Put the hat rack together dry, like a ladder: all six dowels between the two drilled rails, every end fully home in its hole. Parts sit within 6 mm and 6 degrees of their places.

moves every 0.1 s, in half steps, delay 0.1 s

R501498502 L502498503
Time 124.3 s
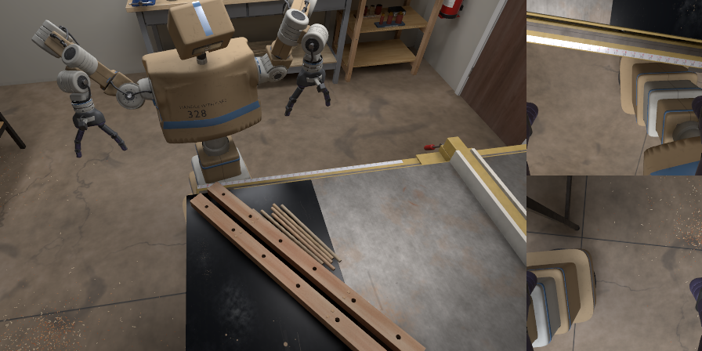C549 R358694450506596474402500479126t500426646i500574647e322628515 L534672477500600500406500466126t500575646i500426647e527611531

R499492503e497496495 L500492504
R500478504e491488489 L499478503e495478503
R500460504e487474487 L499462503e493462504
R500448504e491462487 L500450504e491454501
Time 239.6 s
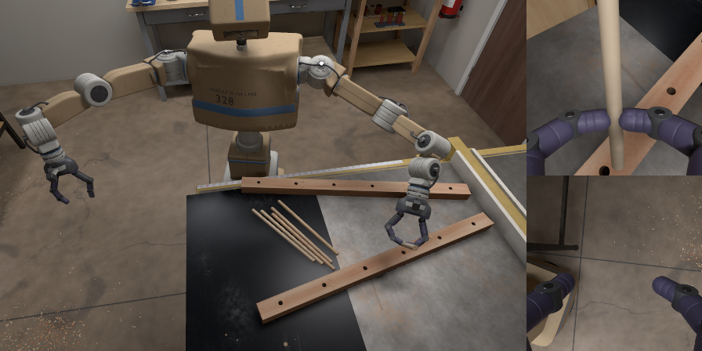C549 R344711414514596474403509478066t500459646i500541647e358653480 L596716369472563428409506541004t500511629i500490630e602678472

L480468520499550465500
L479472523500550467500e469424458
L477478524503548467500e455420455
L483484525504542469500e443430456
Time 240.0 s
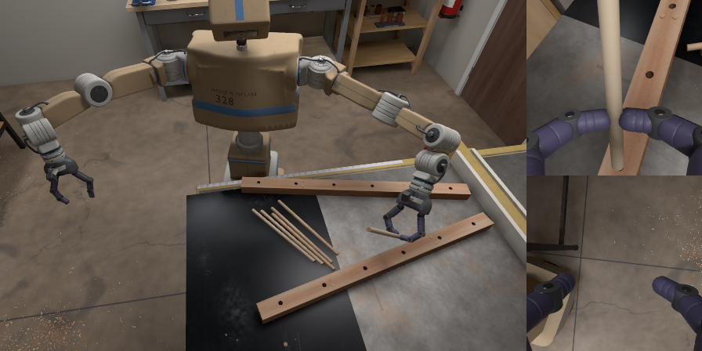C549 R344711414514596474403509478066t500459646i500541647e358653480 L592711373463571440436527572004t500511629i500490630e598665465

L482490524506536472500e445446459
L480498525509534473500
L480504527510534472500
L476514532514536470500
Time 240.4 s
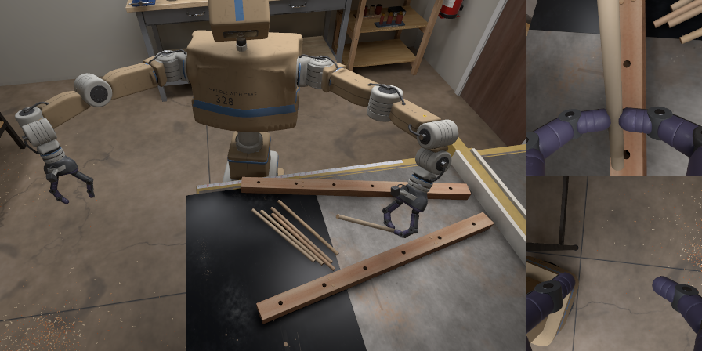C549 R344711413514596474403509478066t500459646i500541647e358653480 L589709377464581454464534587004t500511629i500490630e588653458

L473522536517538470500e468484483
L469530541519542466500e477482491
L468538547521542463500e482480495
L466544550518544462500e485486495
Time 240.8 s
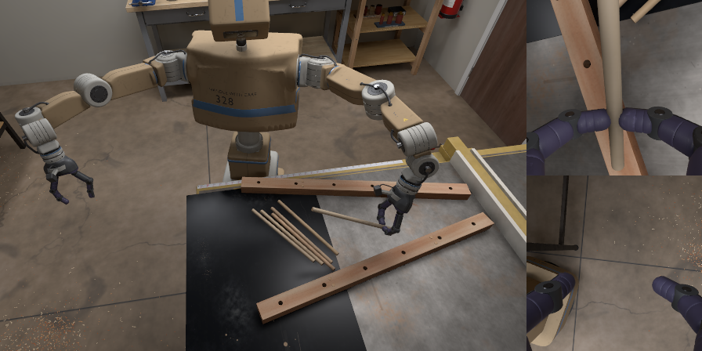C549 R344711413514596475403509478066t500459646i500541647e358653480 L583715384473592473497527596004t500511629i500490630e583649455

L462546555517546460500
L460546559512546459500
L460544559507546460500
L465542556505542463500
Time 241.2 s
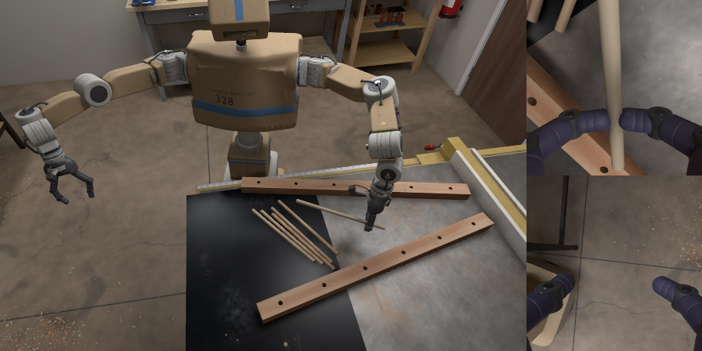C549 R344711413514596475403509478066t500459646i500541647e358653480 L576725395496599488535513593004t500511629i500490630e584646457

L469544548503536467500
L477550538501528476500
L486554526500518486500
L494554513501508494500
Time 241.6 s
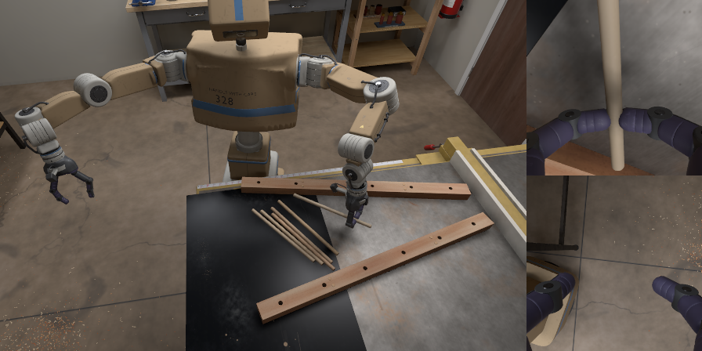C549 R344711414514596474403509478066t500459646i500541647e358653480 L571735403514598488557501582004t500511629i500490630e584647457

L499548506
L499536503500500500500
L499524503
L501514502
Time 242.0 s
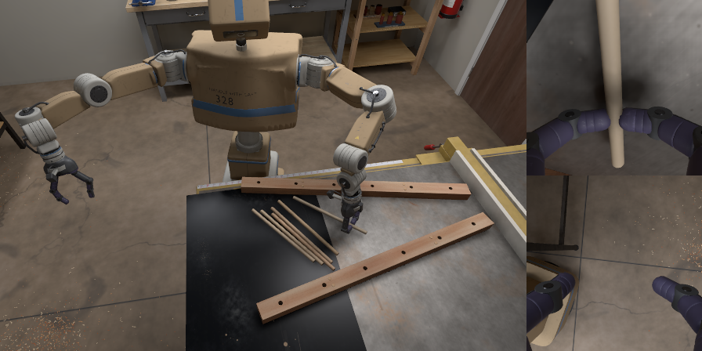C549 R344711414514596474403509478066t500459646i500541647e358653480 L570745404516598489559500581004t500511629i500490630e584653455

L502506503
hold
hold
hold
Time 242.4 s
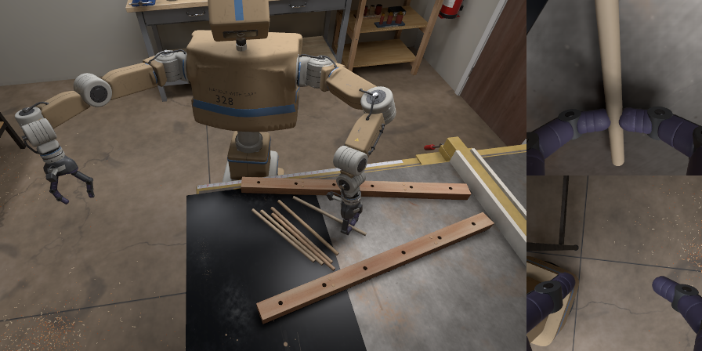C549 R344711414514596474403509478066t500459646i500541647e358653480 L570746404516598489559500581005t500511629i500490630e584654455

hold
L501498502
L503498501
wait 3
L501500502t500491494i500516490
L501502502499498498500t500500499i500501500
